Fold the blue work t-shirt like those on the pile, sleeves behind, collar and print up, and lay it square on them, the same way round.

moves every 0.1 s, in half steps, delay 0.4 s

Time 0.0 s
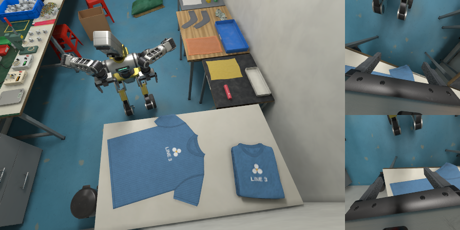C561 R382727428500600500594500533110e319689459 L445748456500600500594500533110e487706514

hold
B503500500
B512500499
B523500497
B535500496
B545500496
B553500495
B559499494
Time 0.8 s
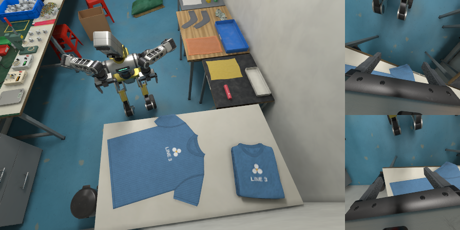C561 R383727425500600500595500533110e320689457 L446748454500600499594500533110e487706513

B564499493
B566500493
B565500493
B562500494
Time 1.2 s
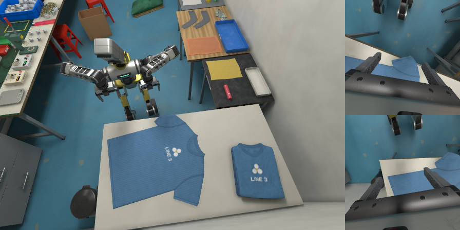C561 R389727403500600500595500531110e326689435 L453748430500600500595500531110e495706487

B557499494
B551500495
B543500496
B533500497
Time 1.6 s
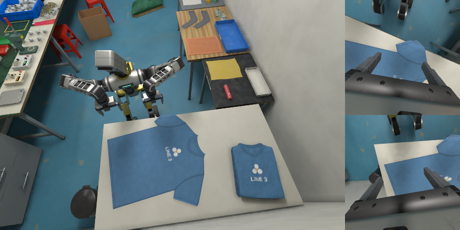C561 R395727378500600500596500529110e332689415 L459748404500600500596500529110e501706464

B522500497
B511500498
hold
hold
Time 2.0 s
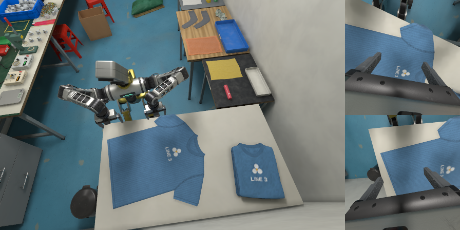C561 R400727356500600500596500528110e338689391 L464749381500600500596500528110e508706437

hold
hold
hold
hold
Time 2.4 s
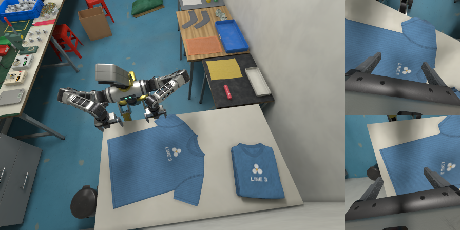C561 R400727354500600500596500527110e339689388 L465748379500600500596500528110e509706434

R500498500 L500498500
R500490500e500490500 L500490500e500490500
R500474500e500474500 L500474500e500474500
R500458500e500462500 L500458500e500460500
R500450500e503456500 L500448500e497456500
R500452500e503458500 L500452500e498456499
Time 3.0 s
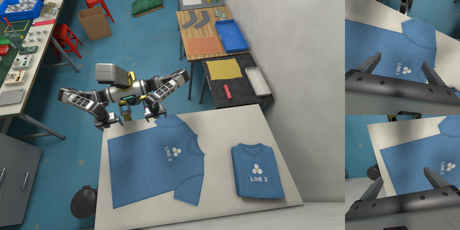C561 R400726354500600500596500527110e339688389 L465747379500600500596500528110e509705434

R500454500e502458501 L500456500e500458500
R500460500e500458500 L500460500e500460500
R500462500e500460500 L500462500e500460500
R500460500e500460500 L500462500e500460500
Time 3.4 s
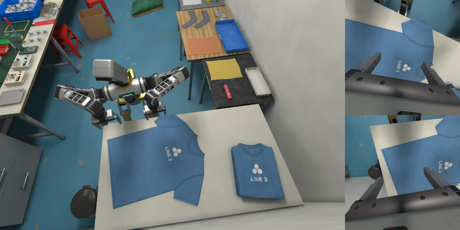C561 R400717354500600500596500527110e339682389 L465738379500600500596500528110e509699434

R500460500e500460500 L500460500e500460500
R502466501e498460499 L500464500e501462498
R500478500e496466499 L500478500e503468500
hold
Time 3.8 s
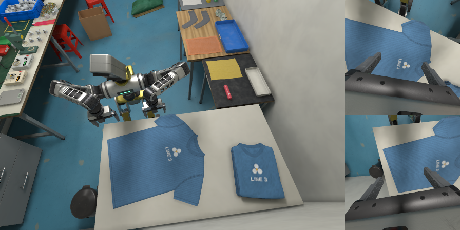C561 R400708354500600500596500527110e339673389 L465730379500600500596500528110e509690434

hold
hold
hold
hold
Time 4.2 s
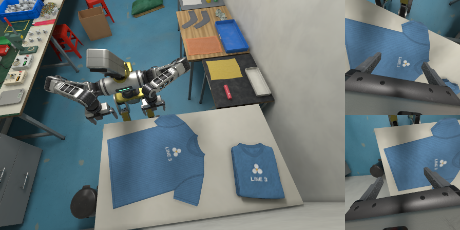C561 R400702354500600500596500527110e339664389 L465723379500600500596500528110e509681434

R497512497500504500460 L510508501500496500460
R491526492500510500460e484510488 L523518499500490500460
R484540488500518500460e473518479 L534528498500482500460
R481550486500522500479e472518481 L542536497500476500480
R478558483500526500500e467524477 L551544499500474500500
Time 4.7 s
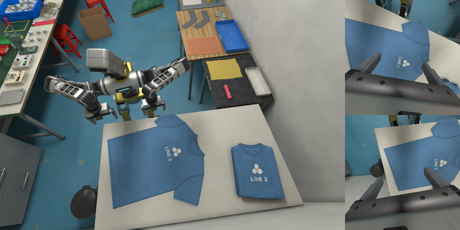C561 R400702354500600500596500527110e338664389 L465724379500600500596500528110e510682435

R476562482500530500500e467526477 L555548501500472500500
R473564482500530500500e469526481 L554548499500470500500
R473564482500530500500e469530478 L551546499500470500500
R476562485500530500500e473528479 L551546499500470500500
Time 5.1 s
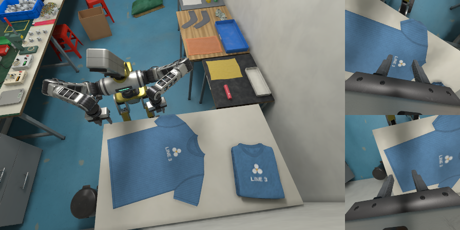C561 R397710352500600500599500516049e334667385 L471729378500600500592500539050e513685437

R478562483500530500500 L549546498500468500500
R479560484500530500500e478528483 L547546498500468500500
R479560484500530500500e477532480 L545544500501470498500
R479558484500530500500e482524487 L544544499501470498500e516532509
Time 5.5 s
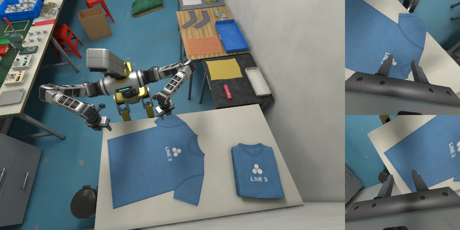C561 R391724348500600500600500493049e327673381 L483740378500600500581500558050e518691441

R481558486500530500500e482526487 L543544500498470499500e518536510
R482556487500530500500e480534483 L540544500498470499500e515534510
R482556487500530500500e482532484 L538542499500470500500e515536508
R482556487500530500500e483534483 L535542499500470500500
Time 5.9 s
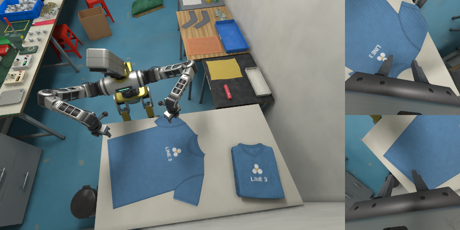C561 R386738345500600500596500471049e322679377 L493750378500600500566500576050e522696444

R484554488500530500500e485534484 L534542501500470500500
R485552490500530500500e483536486 L533542499500470500500
R485552490499530502500e486536485 L531542501500470500500e508526507
R485552490500530500500 L528540501500470500500e507528504
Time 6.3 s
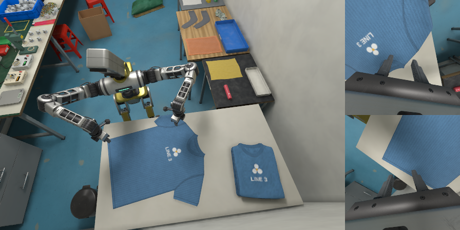C561 R382750342500600500587500450049e318686373 L502759378500600500547500589050e525704446

R487552491500530500500e489530491 L527540500498470499500e507524504
R487550491500530500500e488534489 L524540500498470499500
R488550492500530500500e492530491 L523540501500470500500
R490550494500530500500e495522493 L521538500500470500500
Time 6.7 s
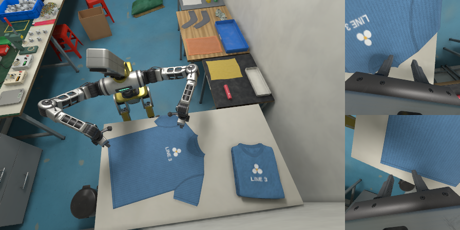C561 R379763339500600500571500429049e315695369 L510770378500600500522500597050e527711448

R490548494500528500500e494528492 L518540500500472500500
R490546494500526500500e492534491 L516538500500474500500
R492546493498522499500e497530492 L514538502500478500500e503522500
R494546495500514500500 L514538502500484500500
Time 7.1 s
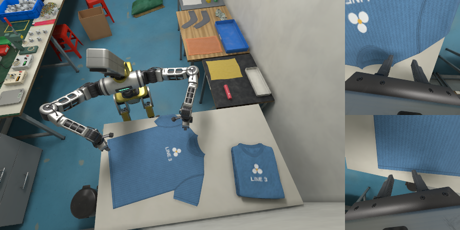C561 R376773337500600501555500417049e313700368 L515777378500600500502500600050e528713448

R493544496500510500500 L514538502500490500500
R493542496499508502500 L511534499498492499500
R494540498500506500500e501524493 L508534499500494500500
R497536497500506500500e498532493 L509532502500494500500
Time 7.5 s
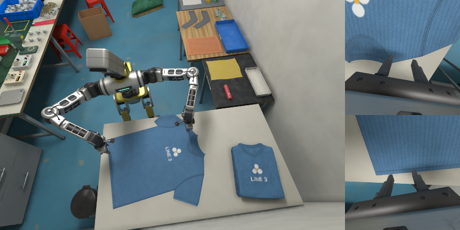C561 R374784336500600500538500407049e312706366 L518786378500600500483500599050e528717448

R497532497500506500500 L507528501500494500500
R497524497498506499500 L504520501500496500500
R498516499 L502514501500496500500
R497510500500502500500 L500508500
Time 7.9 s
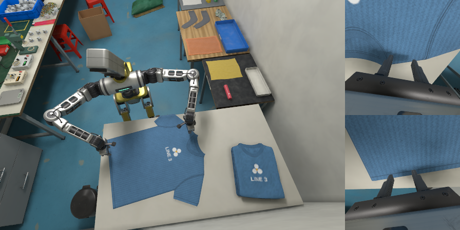C561 R373793335500600500532500405049e313711364 L521794378500600500476500597050e529719447

hold
hold
hold
R502502501 L500502500
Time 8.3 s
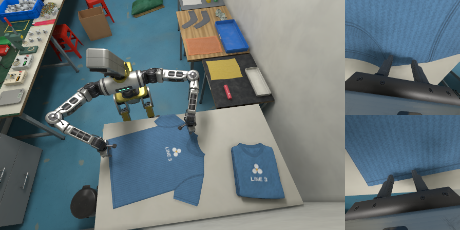C561 R372799335500600500528500404049e312715364 L522799378500600500472500596050e529721446

R502506501 L497508500
R500508500 L496512499
R498508499 L496510499
R500508500
L500502500
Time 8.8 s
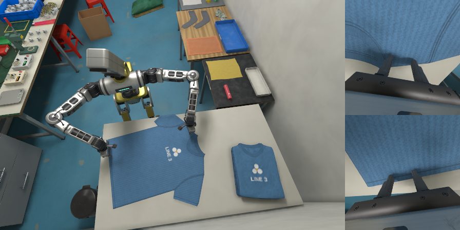C561 R372800335500600500528500404049e312715363 L522800378500600500472500596050e529721446

L500504500
hold
R500502500 L500502500
R500504500 L500502500
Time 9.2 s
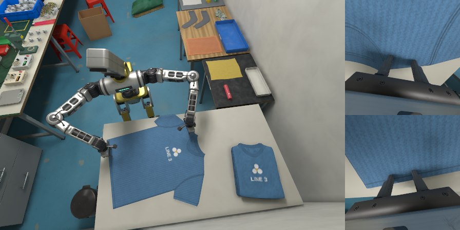C561 R372801335500600500528500404049e313716363 L521801378500600500472500596050e528721445

L500504500
R500504500 L500504500
L500504500
hold
